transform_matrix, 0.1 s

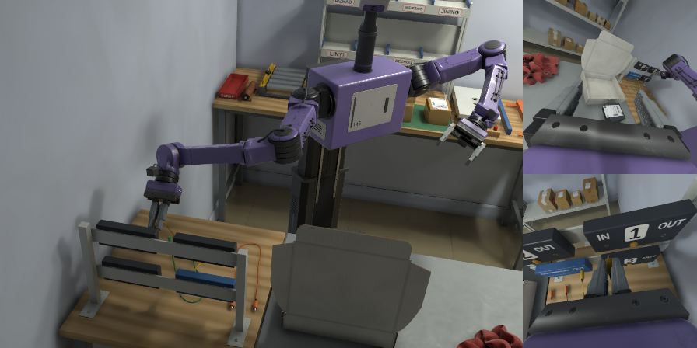R 204 -832 247, 56 -51 -65, -67 -74 0, 12. L 460 53 397, 31 -92 -25, -87 -38 32, 94. Base. Camera 1415 -1247 1222, -72 45 -53, 51 86 4
right matrix: 0.482 -0.671 0.564 0.204 -0.441 -0.742 -0.506 -0.832 0.757 -0.005 -0.653 0.247; gripper: 0.012
left matrix: 0.385 -0.869 0.312 0.460 -0.119 -0.382 -0.917 0.053 0.915 0.316 -0.250 0.397; gripper: 0.094
base: 0.000 0.000 0.000

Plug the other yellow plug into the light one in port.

right matrix: 0.463 -0.702 0.541 0.214 -0.461 -0.712 -0.530 -0.838 0.757 -0.005 -0.653 0.247; gripper: 0.000
